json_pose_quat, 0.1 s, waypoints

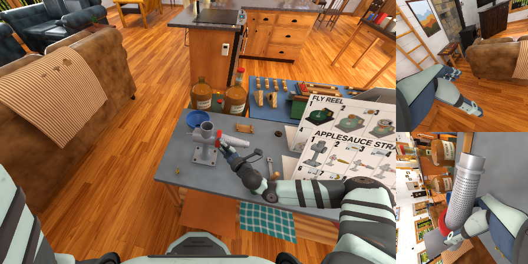R 513 -95 167, 66 66 37, 57 -12 -81, 74, tips 12 -5 105, 20 82 106, 6 82 105, -8 34 55. L 407 444 571, 40 28 -87, 57 -82 0, 81, tips 13 10 103, 18 -89 104, 3 -89 105, -11 -90 102. Base. Head 0 50. Camera 131 -1 678, 64 0 -77, 0 -100 0
{"right": {"position": [0.513, -0.095, 0.167], "rotation": [0.658, -0.558, 0.075, -0.500], "gripper": 0.074, "thumb": [0.012, -0.005, 0.105], "index": [0.020, 0.082, 0.106], "middle": [0.006, 0.082, 0.105], "ring": [-0.008, 0.034, 0.055]}, "left": {"position": [0.407, 0.444, 0.571], "rotation": [0.076, -0.924, -0.288, -0.241], "gripper": 0.081, "thumb": [0.013, 0.010, 0.103], "index": [0.018, -0.089, 0.104], "middle": [0.003, -0.089, 0.105], "ring": [-0.011, -0.090, 0.102]}, "base": [0.000, 0.000, 0.000], "head": [0.000, 0.872]}

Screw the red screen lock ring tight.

{"right": {"position": [0.513, -0.095, 0.169], "rotation": [0.657, -0.599, 0.171, -0.423], "gripper": 0.055, "thumb": [0.014, 0.037, 0.102], "index": [0.019, 0.061, 0.107], "middle": [0.005, 0.064, 0.104], "ring": [-0.008, 0.034, 0.052]}, "left": {"rotation": [0.076, -0.924, -0.288, -0.242]}, "base": [-0.001, 0.000, 0.000]}
